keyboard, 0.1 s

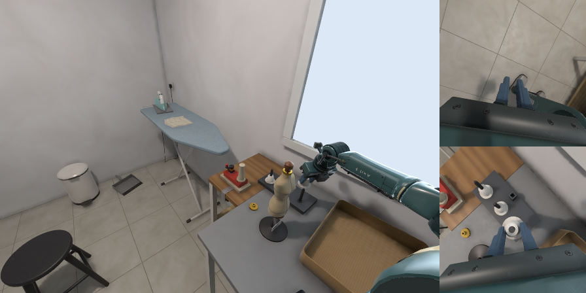R 365 499 562, -5 92 40, 99 -1 14, 31. L -344 963 -176, -6 98 21, 66 -12 75, 15. Base. Camera 1450, 0 51 86, 100 0 0

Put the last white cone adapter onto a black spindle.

R> d1 f7 s1 x5
